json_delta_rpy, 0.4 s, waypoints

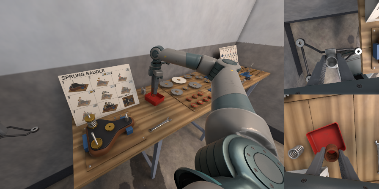R 555 -506 94, -1 1 -100, -91 41 1, 38. L 594 207 184, 0 0 -100, -14 -99 0, 30. Base. Head -38 35. Camera 125 -56 487, 64 -51 -57, -62 -79 0

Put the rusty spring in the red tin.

{"right": {"position": {"x": 7.6, "y": -24.9, "z": -7.9}, "rotation": {"roll": -0.5, "pitch": -0.4, "yaw": 0.0}, "grip": 0.22}, "left": {"position": {"x": -0.1, "y": 0.0, "z": 1.3}, "rotation": {"roll": 0.0, "pitch": -0.1, "yaw": 0.0}, "grip": 0.00}, "base": {"forward": -0.1, "left": -0.1, "turn_left": 0.0}, "head": {"pan": 0.1, "tilt": 0.0}}
